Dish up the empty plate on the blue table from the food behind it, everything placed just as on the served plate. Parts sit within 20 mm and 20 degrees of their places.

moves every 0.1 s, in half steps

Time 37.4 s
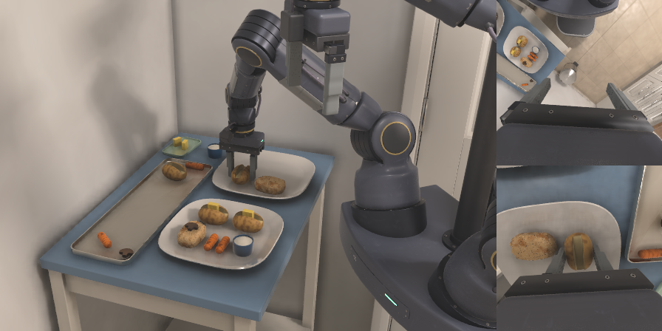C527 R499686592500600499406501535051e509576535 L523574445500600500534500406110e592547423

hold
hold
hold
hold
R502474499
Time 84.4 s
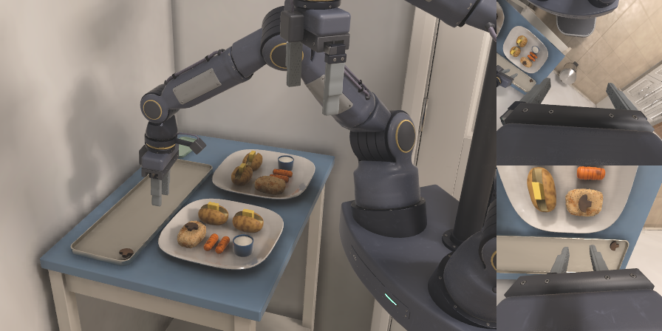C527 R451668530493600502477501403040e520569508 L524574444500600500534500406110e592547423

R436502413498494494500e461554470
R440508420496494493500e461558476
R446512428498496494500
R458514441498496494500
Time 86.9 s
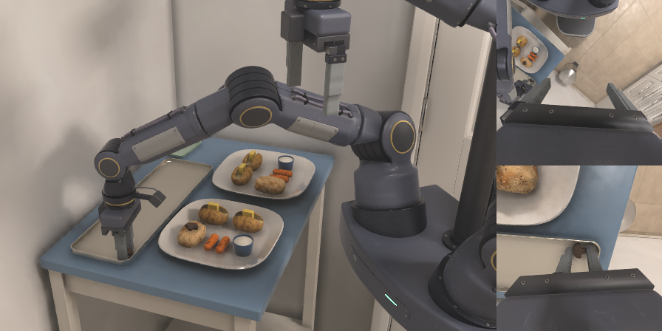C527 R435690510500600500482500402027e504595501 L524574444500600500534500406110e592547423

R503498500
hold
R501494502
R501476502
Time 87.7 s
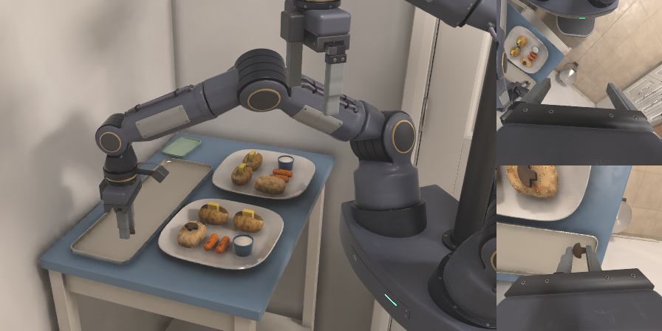C527 R438675512500600500489500401025e508586502 L524574444500600500534500406110e592547423

R553438547500466500500
R569462559500462500500
R580480566500460500500
R587492571500460500500e542442540
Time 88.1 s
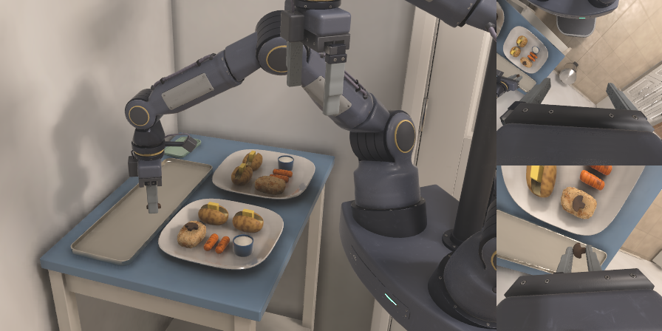C527 R450668523499600500513500401025e517571509 L524574444500600500534500406110e592547423

R589496574502460499500
R588498575502462499500
R588498575500462500500
R586498574500462500500
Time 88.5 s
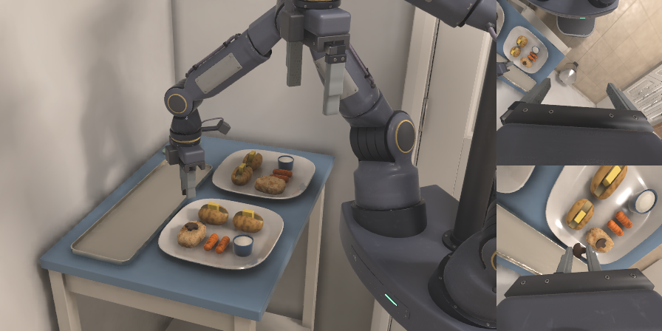C527 R470668540499600499543500410025e527560520 L524574444500600500534500406110e592547423

R586498574502460499500
R588498575502460499500e545468562
R588498575500460500500e548472562
R585498572500462500500e552476564
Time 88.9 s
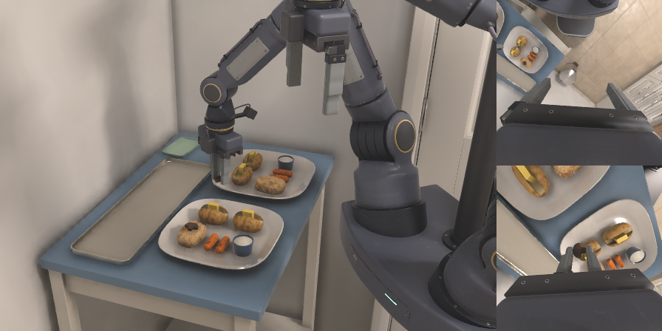C527 R486668554500600499565500424025e537553534 L524574444500600500534500406110e592547423

R586498574502462499500
R589498574502462499500
R585500572500462500500
R584506571500462500500
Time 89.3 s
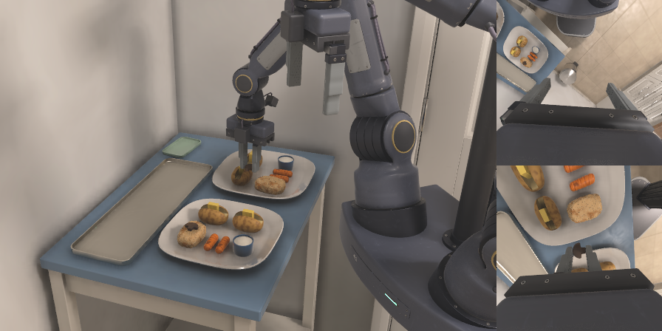C527 R506668571500600499585500448025e550549549 L524574444500600500534500406110e592547423

R579512564502464499500
R561514550502472499500
R541514533502480499500
R523510517500490500500
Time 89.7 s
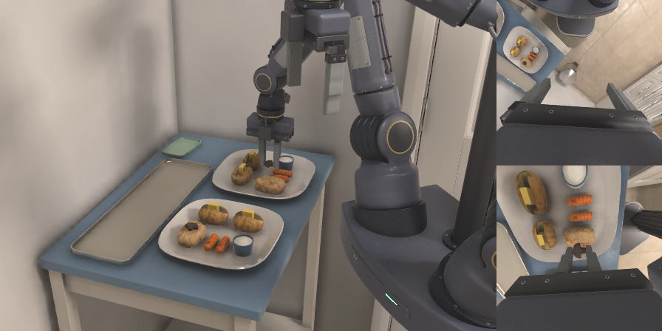C527 R517671581500600500593500464025e556549555 L523574444500600500534500406110e592547423

R508504506500496500500
hold
R502500499
hold
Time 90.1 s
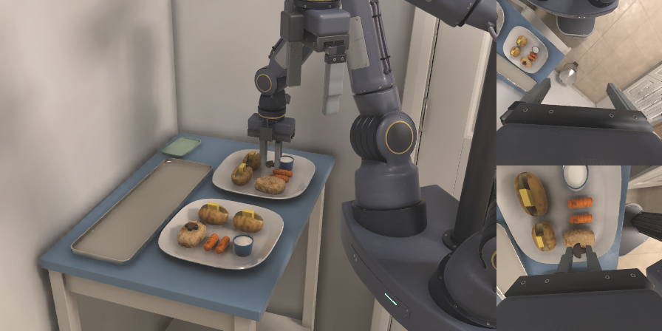C527 R517672581500600500594500465025e555549555 L523574444500600500534500406110e592547423

hold
R502516499
R500532497
R502538499
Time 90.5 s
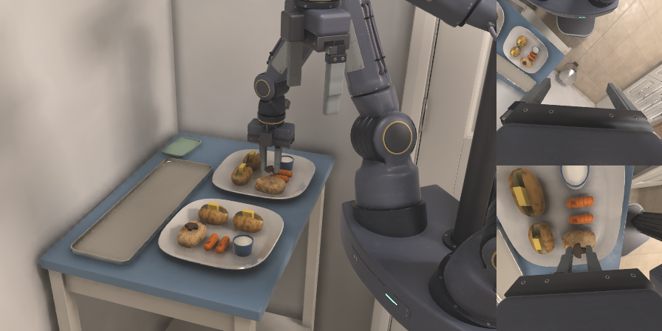C527 R517676581500600500594500465025e550551554 L523574444500600500534500406110e592547423

R502532499
R504524499
R504516499501500502513
R502510499
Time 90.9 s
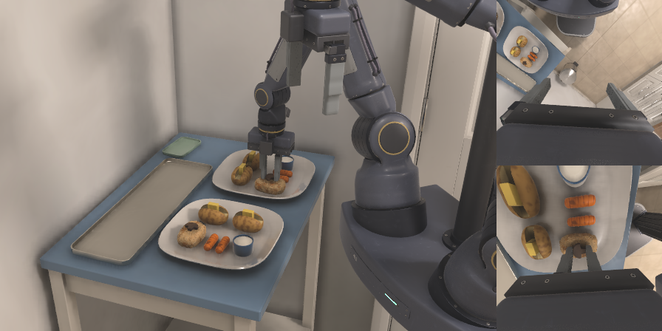C527 R517681581500600500594500465025e543553554 L524574444500600500534500406110e592547423

hold
hold
hold
hold
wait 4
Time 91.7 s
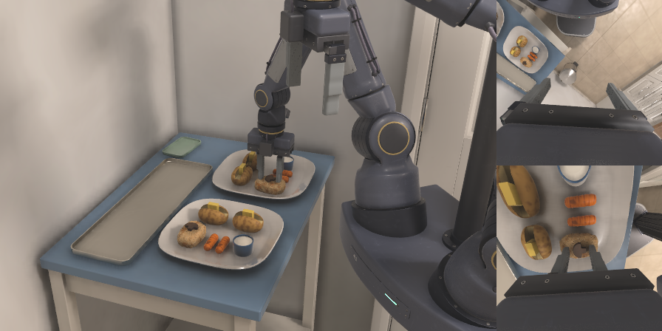C527 R517682581500600500594500465038e542554554 L523574444500600500534500406110e592547423

R503480500
R502458499500500500512
R500434497
R496422493500500500540
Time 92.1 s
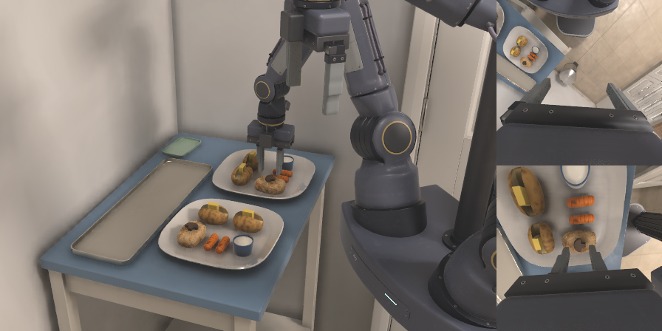C527 R517674581500600500594500465039e552550554 L523574444500600500534500406110e592547423

R482420479500500500540
R467426465500500500540
R458436454500500500533
R457450453500500500528
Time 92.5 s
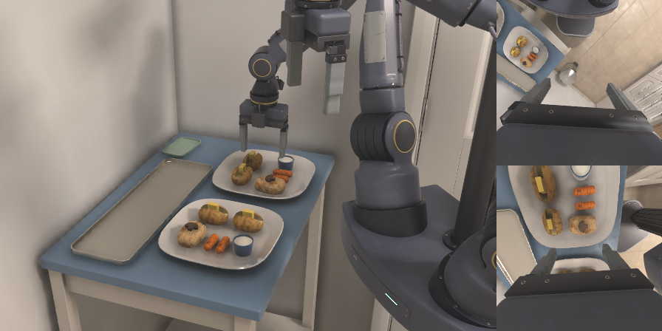C527 R511659575500600500594500465096e570550563 L524574445500600500534500406110e592547423

R462464459
R474476470
R489488483
R498496494500500500500
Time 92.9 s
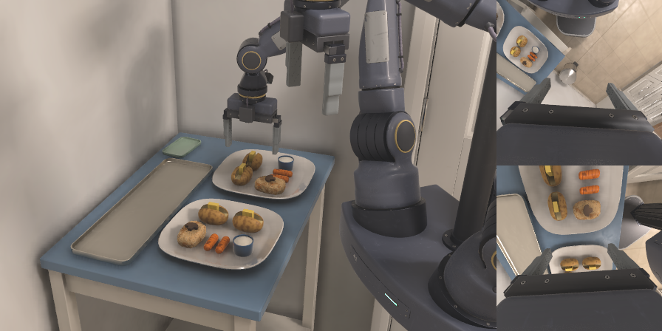C527 R505654568500600500594500465110e568549562 L523574444500600500534500406110e592547423

hold
hold
hold
R504498499
hold
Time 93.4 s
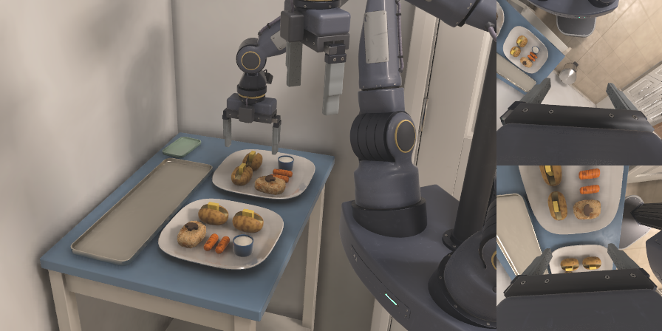C527 R505654568500600500594500465110e568549562 L523574444500600500534500406110e592547423

hold
hold
hold
hold
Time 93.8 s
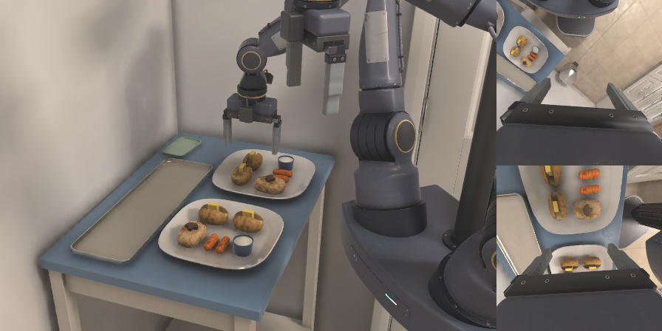C527 R505654568500600500594500465110e568549562 L523574444500600500534500406110e592547423

hold
hold
hold
hold
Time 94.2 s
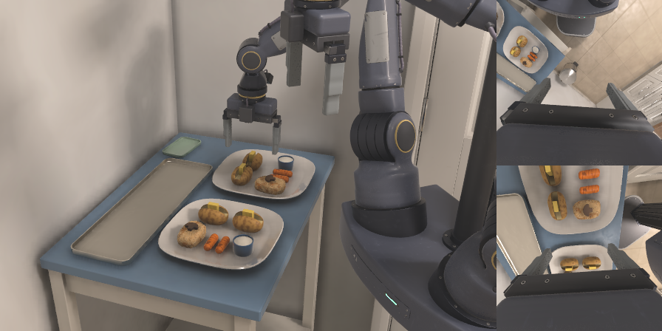C527 R505654568500600500594500465110e568549562 L523574444500600500534500406110e592547423

done
